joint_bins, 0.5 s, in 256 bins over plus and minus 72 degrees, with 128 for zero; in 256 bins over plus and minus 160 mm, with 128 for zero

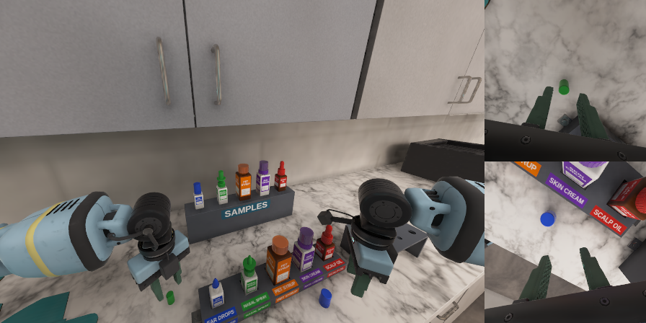R joints 130 55 -101 114 99 -88 -8, 455 -260 92, 0 0 -100, 92 -39 0, 42. L joints 114 43 -88 112 -90 92 -59, 463 178 56, 1 0 -100, 78 -62 1, 35. Torso joints 424. Base. Camera 198 0 473, 94 0 -34, 0 -100 0

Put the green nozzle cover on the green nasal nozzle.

128 128 128 128 128 128 128 97 122 128 125 128 122 123 128 82 128 128 128 128
